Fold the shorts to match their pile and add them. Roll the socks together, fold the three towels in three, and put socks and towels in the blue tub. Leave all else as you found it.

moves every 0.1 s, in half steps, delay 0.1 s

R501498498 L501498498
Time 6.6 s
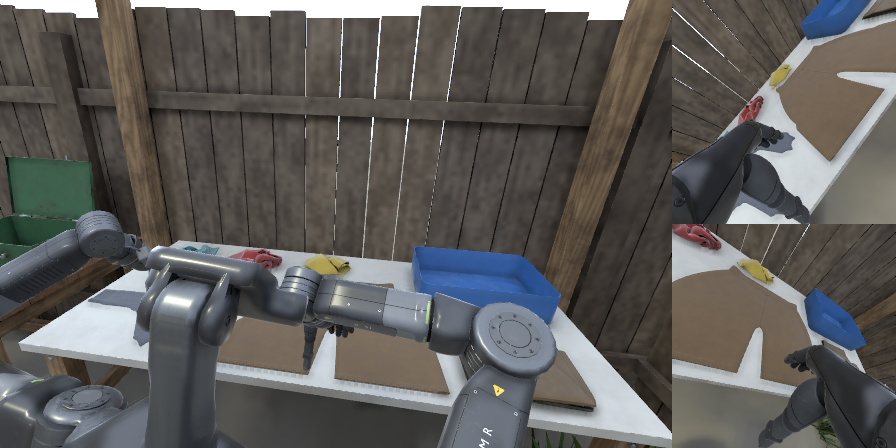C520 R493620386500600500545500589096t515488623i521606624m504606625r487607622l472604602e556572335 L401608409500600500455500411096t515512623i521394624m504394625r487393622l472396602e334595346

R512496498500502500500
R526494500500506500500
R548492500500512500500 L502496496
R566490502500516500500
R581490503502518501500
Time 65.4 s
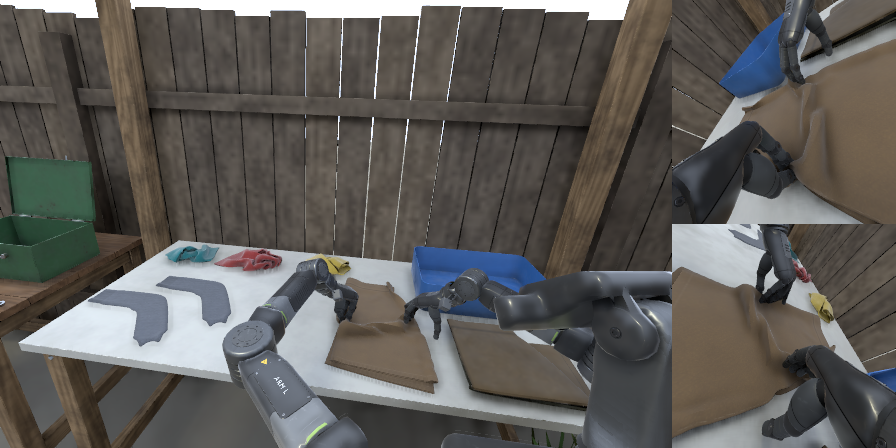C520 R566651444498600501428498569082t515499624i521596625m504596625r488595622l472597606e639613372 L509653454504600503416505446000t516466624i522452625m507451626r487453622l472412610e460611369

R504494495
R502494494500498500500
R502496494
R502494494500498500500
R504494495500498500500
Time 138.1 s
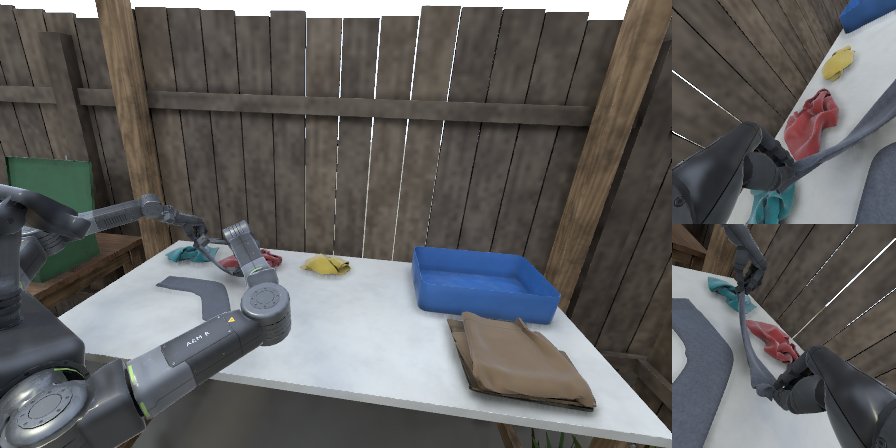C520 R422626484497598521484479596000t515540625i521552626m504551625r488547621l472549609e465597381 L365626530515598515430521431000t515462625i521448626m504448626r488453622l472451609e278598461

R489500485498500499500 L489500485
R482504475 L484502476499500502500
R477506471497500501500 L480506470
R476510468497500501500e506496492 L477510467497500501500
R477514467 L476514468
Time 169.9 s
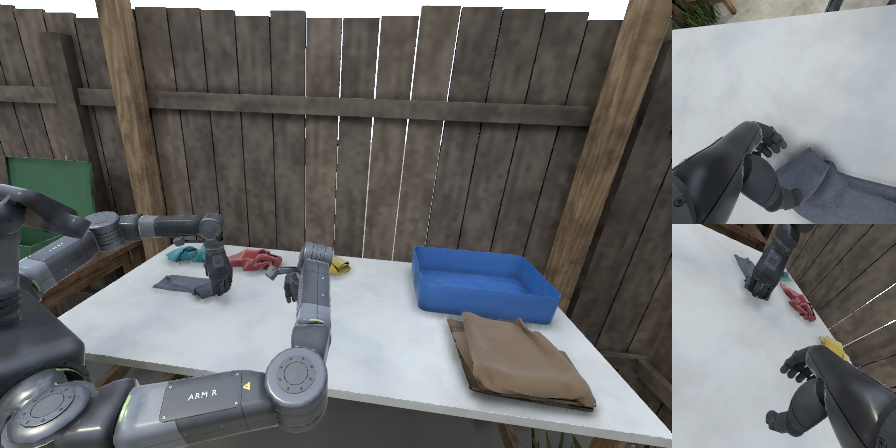C520 R471631438500600500454500589058t515510624i521583625m504583625r487583622l472586609e485602343 L392645485465583544448443564063t515492625i521415625m504414625r487414621l472412609e324592464

L492518503490500492500
L492522503489500491500
L492520503490500492500
L493516501492500492500
L494510500493500495500
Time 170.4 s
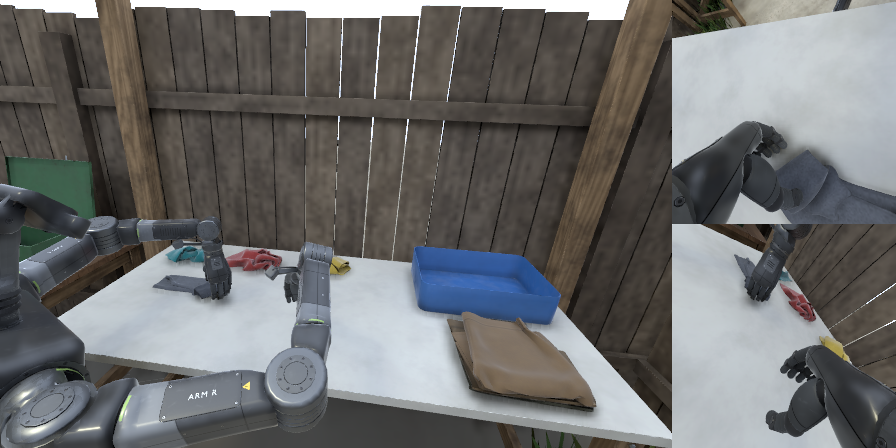C520 R471632438500600500454500589058t515510624i521583625m504583625r487583622l472586609e485602343 L391650485470587538446451568063t515492625i521415625m504414625r487414621l472412609e321596466

L496504498
hold
hold
L497500501t500495500i500505500m500505500r500505500l500504500
L495502502
L495502502t500495500i500505500m500505500r500505500l500503500
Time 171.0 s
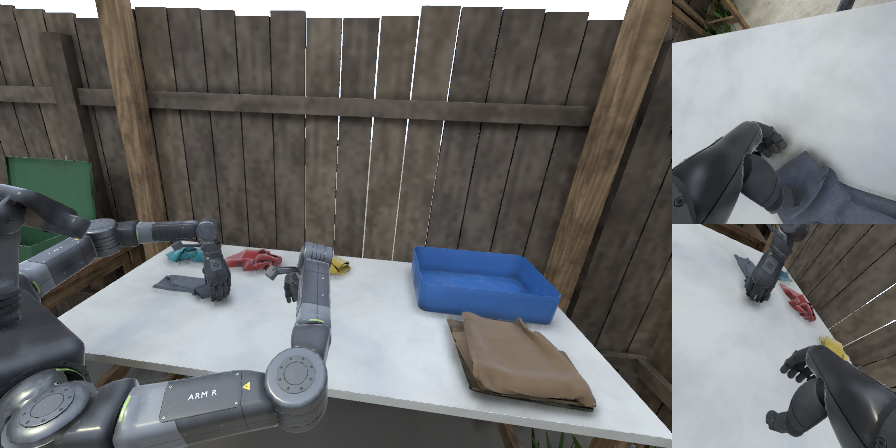C520 R471631438500600500454500589058t515510624i521583625m504583625r487583622l472586609e485602343 L391652485471589535445455570058t515490625i521417625m504417625r487417621l472414610e320597466

L495500502502500501500t500496500i500505500m500505500r500505500l500503500
L495500502t500496500i500505500m500505500r500505500l500504500
L495500502t500496500i500505500m500505500r500505500
Lt500496500i500505500m500505500r500505500l500503500
L497500503502500501500t500496500i500505500m500505500r500505500l500503500
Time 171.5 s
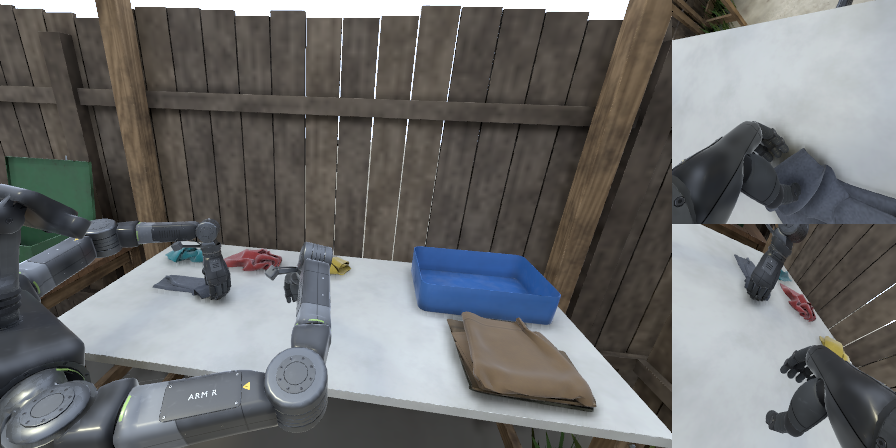C520 R471632438500600500454500589058t515510624i521583625m504583625r487583622l472586609e485602343 L390653486471589536445454569044t515484625i521425625m504424625r487424622l472420610e319598466

L495502502t500496500i500505500m500505500r500505500l500503500
L495502502t500495500i500505500m500505500r500505500l500503500e503494499
Lt500495500i500505500m500505500r500505500l500503500e503494499
L497498503502500501500t500495500i501505500m500505500r500505500l500504500
L495502502t500495500i501505500m500505500r500505500
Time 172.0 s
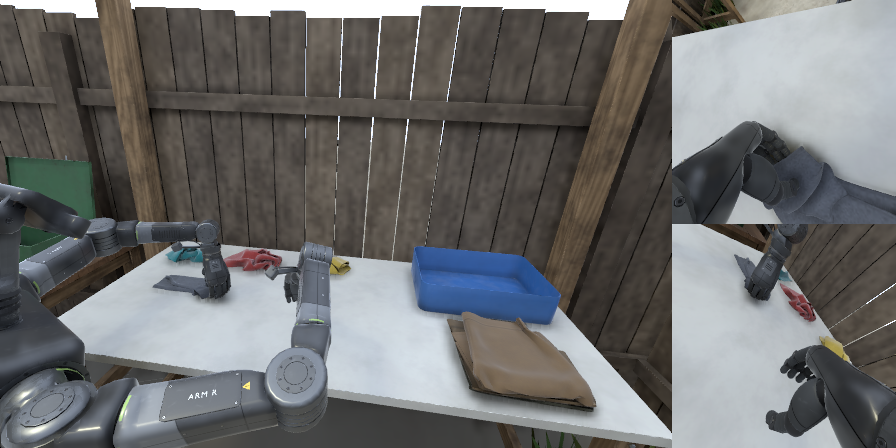C520 R471631438500600500454500589058t515510624i521583625m504583625r487583622l472586609e485602343 L389653487470588537445453569030t515477625i521433625m504432625r487432622l472425610e319597466

L495502502t500495500i500505500m500505500r500505500l501504500
L495502502t500494500i500505500m500505500r500505500l501505500
L495500502502500501500t500494500i500505500m500505500r500505500
L495500502t500494500i500506500m500505500r500505500l500505500
L495500502t500494500i500506500m500505500r500505500l500505500
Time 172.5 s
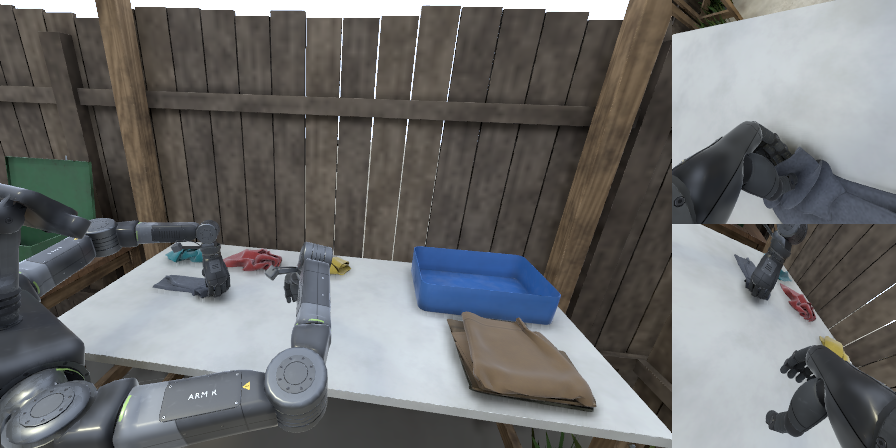C520 R471632438500600500454500589058t515510624i521583625m504583625r487583622l472586609e485602343 L388654488470587538446452568015t515470625i521440626m504440625r487440622l473431610e319597466

L495502502t500493500i500506500m500505500r500505500l500505500
L495502502502500501500t500492499i500507499m500506499r500505500l500506500
L497502503t500491499i500508499m500506500r500506500l500506500
L497502503t500495498i500508498m500506499r500506500l500506500
L495504502i499503499m500507499r500506500l500506499
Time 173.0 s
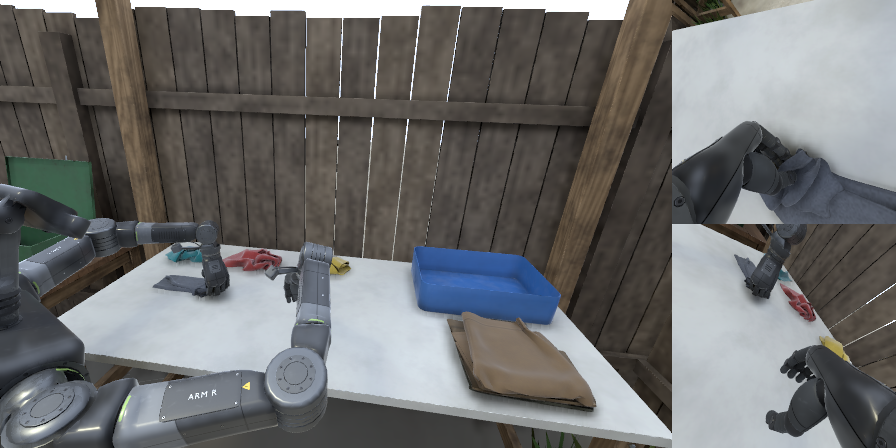C520 R471631438500600500454500589058t515510624i521583625m504583625r487583622l472586609e485602343 L388655489469587539446451568007t515468626i522446627m504446626r487448622l472440610e319597466

L495504502t500495498m500507499l500506499
L495502502t500486497i499506498m500503498l500508500
Lt501479494i499510496m500503497
Lt502473491i499513495m501504496
Lt502475492
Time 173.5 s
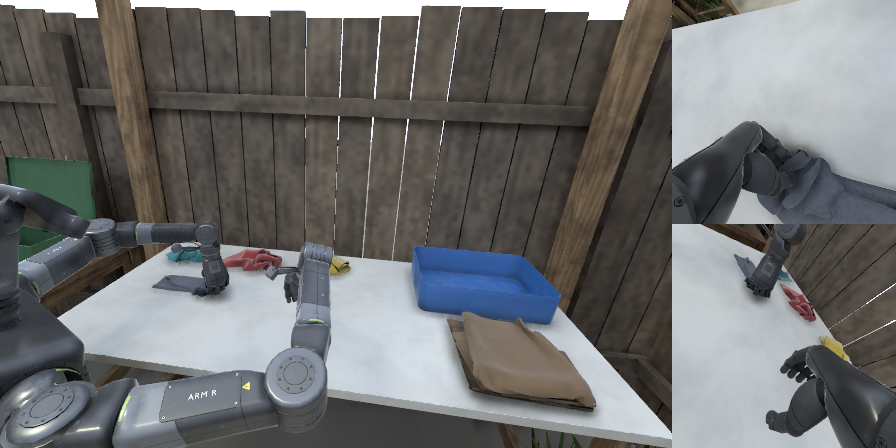C520 R471631438500600500454500589058t515510624i521583625m504583625r487583622l472586609e485602343 L387655489469587539446451568006t515468626i521447626m504448626r487452622l472450610e319597466

hold
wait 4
L497494501497498497500
L497488503492496492500
L494480504484494487500
L494476504479492483500
